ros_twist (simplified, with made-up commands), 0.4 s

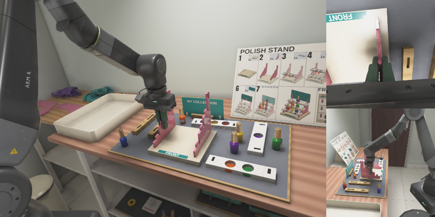R 466 -278 78, 0 0 -100, 41 91 0, 6. Base. Camera -164 -405 436, 90 17 -41, 11 -98 -16

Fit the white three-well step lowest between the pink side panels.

twist: {linear: {x: 0.001, y: -0.001, z: 0.016}, angular: {x: 0.00, y: 0.00, z: 0.00}}
gripper: {position: 0.022}
cmd_vel: {linear: {x: 0.000, y: 0.000}, angular: {z: 0.000}}
